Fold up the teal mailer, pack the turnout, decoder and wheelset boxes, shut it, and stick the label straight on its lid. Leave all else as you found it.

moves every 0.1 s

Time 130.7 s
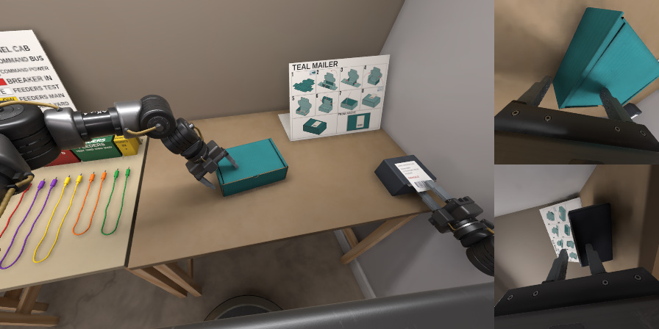C550 R637634340482508598502600492034e655569261 L481639353547588505573458554093e398561318

R500499501500500500466
hold
R500500501
hold
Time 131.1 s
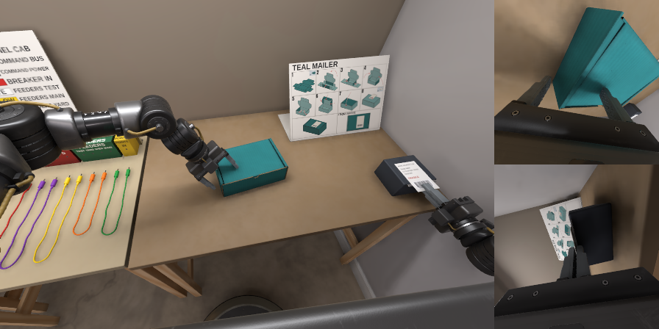C550 R637633341482508598502600492000e655569262 L481639353547588505573458554093e398560318

hold
hold
hold
hold
R501494496 L500490502497498502497
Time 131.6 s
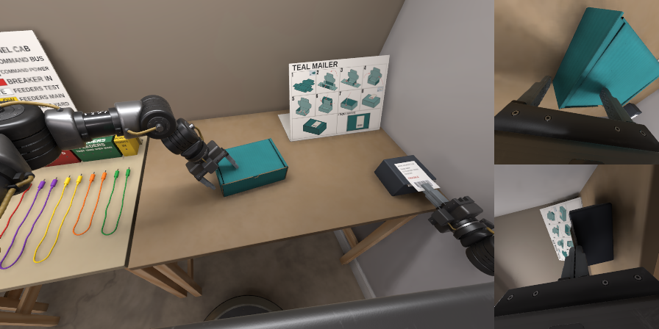C550 R637633341482508598502600492000e655569262 L481639353547588505573458554093e398560318

R501486492499500500500 L500477505496495501493
R494469490498500500500 L501475507495489500500e502483502
R482457493496500499500 L500485504493485499495
R464462503496499499500 L499493504492482498500
